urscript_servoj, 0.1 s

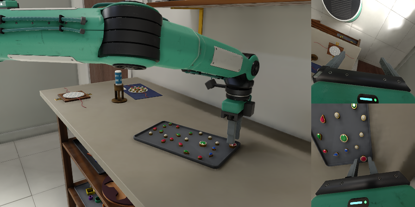R joints 94 66 -111 64 -81 75 -100, 611 -645 836, 0 0 -100, 99 12 0, 30. L joints 151 72 -128 119 114 -100 44, 427 389 1112, 0 0 -100, 0 100 0, 110. Torso joints 574. Base. Camera -57 -948 1174, 70 64 -32, 67 -74 0
servoj([1.6413, 1.1461, -1.9407, 1.1225, -1.4089, 1.3100, -1.7418]) # right
rq_move(186) # right
servoj([2.6290, 1.2632, -2.2287, 2.0842, 1.9952, -1.7519, 0.7603]) # left
rq_move(0) # left
set_torso([0.574])
set_base([0.000, 0.000, 0.0000])

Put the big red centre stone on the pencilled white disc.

servoj([1.6352, 1.1431, -1.9400, 1.1141, -1.4058, 1.3070, -1.7301]) # right
set_base([0.000, 0.000, 0.0003])
